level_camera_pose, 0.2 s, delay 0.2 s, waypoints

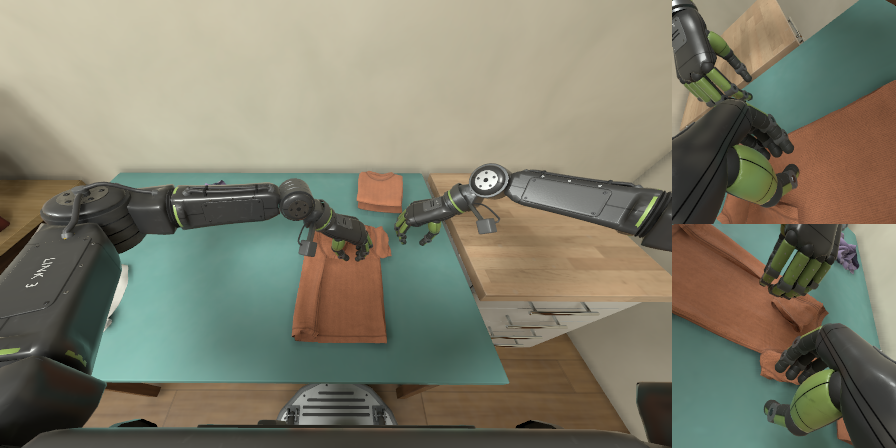R 206 472 367, 1 100 0, -98 1 21, 32, tips 15 23 124, 21 70 126, 4 70 126, -12 71 122, -28 72 110. L 38 479 319, 5 100 0, -99 5 -9, 15, tips 16 -36 121, 21 -63 124, 4 -68 124, -12 -70 121, -28 -72 109. Base. Head 0 48. Camera 1369, 0 74 67, 100 0 0
R551618342501600500402501521032t500500500i500500500m500500500r500500500l500500500 L509620330505600500401505491015t500500500i500500500m500500500r500500500l500500500 B500500500 E500500

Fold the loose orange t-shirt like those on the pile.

R548620345501600500402501521032 L513620315508600500401508491030t499511503i500495501m500498501 E501500
